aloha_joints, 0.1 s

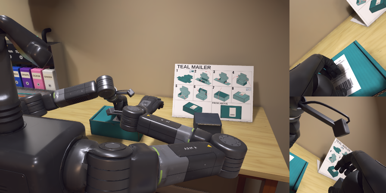R joints 73 52 -75 135 3 -90 82, 511 -192 166, 64 -9 -76, 76 -11 65, 41, tips 15 19 125, 21 75 126, 4 75 125, -12 76 122, -27 78 109. L joints 82 9 -73 84 39 -88 66, 579 -33 98, 6 1 -100, -100 3 -6, 34, tips 15 -22 124, 21 -72 126, 4 -72 125, -12 -72 122, -28 -74 109. Torso joints 263. Base. Camera -304 -394 608, 88 25 -40, 26 -97 -2
[1.432, 0.166, -1.269, 1.469, 0.681, -1.539, 1.145, 0.36, 0.015, -0.022, 0.124, 0.021, -0.072, 0.126, 0.004, -0.072, 0.125, -0.012, -0.072, 0.122, -0.028, -0.074, 0.109, 1.279, 0.905, -1.304, 2.350, 0.053, -1.579, 1.428, 0.43, 0.015, 0.019, 0.125, 0.021, 0.075, 0.126, 0.004, 0.075, 0.125, -0.012, 0.076, 0.122, -0.027, 0.078, 0.109, 0.263, 0.000, 0.000, 0.000]

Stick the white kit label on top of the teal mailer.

[1.425, 0.164, -1.273, 1.461, 0.677, -1.531, 1.144, 0.36, 0.016, -0.022, 0.125, 0.021, -0.071, 0.126, 0.004, -0.071, 0.125, -0.012, -0.072, 0.122, -0.028, -0.074, 0.109, 1.279, 0.904, -1.304, 2.347, 0.054, -1.577, 1.428, 0.43, 0.015, 0.019, 0.124, 0.021, 0.075, 0.125, 0.004, 0.075, 0.125, -0.012, 0.076, 0.122, -0.028, 0.077, 0.109, 0.263, 0.000, 0.000, 0.000]
